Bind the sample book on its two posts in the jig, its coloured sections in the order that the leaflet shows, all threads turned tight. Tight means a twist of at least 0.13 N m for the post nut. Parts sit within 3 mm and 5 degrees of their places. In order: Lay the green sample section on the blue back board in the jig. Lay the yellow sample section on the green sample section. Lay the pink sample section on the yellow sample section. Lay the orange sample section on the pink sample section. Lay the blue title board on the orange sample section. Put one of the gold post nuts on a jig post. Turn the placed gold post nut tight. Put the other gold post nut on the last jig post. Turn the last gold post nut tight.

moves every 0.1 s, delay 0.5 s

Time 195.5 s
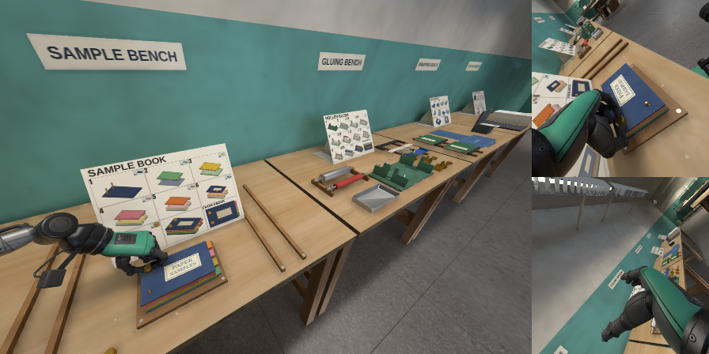C532 R576471273449492586585480549096t515488623i521606624m504606625r487607622l472604602e626546245 L423620321501600500409501458006t515468607i520439608m506455570r490458562l479460556e373544240

Lt497501500i503499500
Lt497503500i503497500
Lt499503499i500496499
Lt505503500i496495500
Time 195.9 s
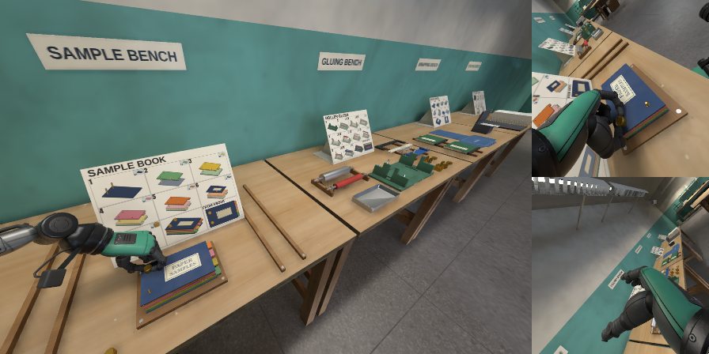C532 R576471273449492586585480549096t515488623i521606624m504606625r487607622l472604602e626546245 L423620321501600500409501458003t510467607i526441608m506455570r490458562l479460556e373544239

Lt510503500i491496500
Lt511503500i490497500
Lt508500499i493501499
Lt503496499i497505499
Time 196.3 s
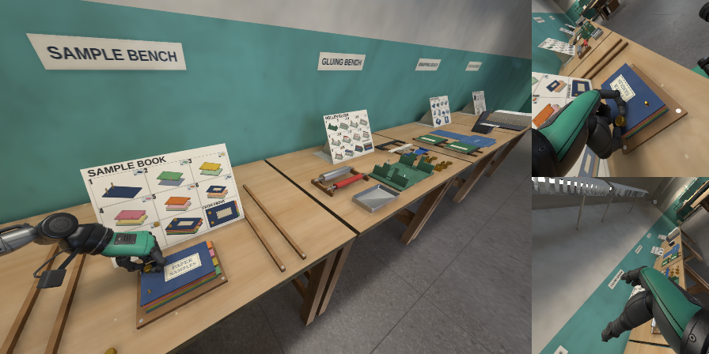C532 R576471273449492586585480549096t515488623i521606624m504606625r487607622l472604602e626546245 L423620320501600500409500458005t506467607i530440608m506455570r490458562l479460556e373544239

Lt501492498i500510497
Lt500491498i501510498
Lt499492498i502509497
hold
